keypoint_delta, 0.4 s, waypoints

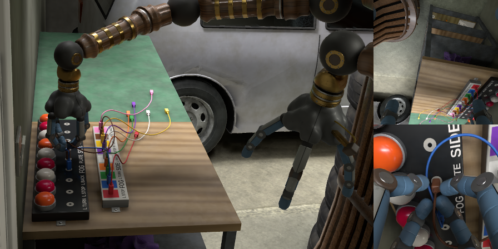R -282 808 1546, 0 100 0, 73 0 -68, 18, tips 0 -27 179, 20 2 174, 1 11 170, -22 3 176. L 286 562 1050, -9 98 19, -35 15 -93, 195, tips 0 110 179, 110 0 179, 0 -110 179, -110 0 179. Base. Camera 885, 4 42 91, 100 -10 0

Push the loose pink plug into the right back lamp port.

R502498500478500520522500480t500492501i514498504m500522508r488497503 L500500501499499498499502499 B500500500
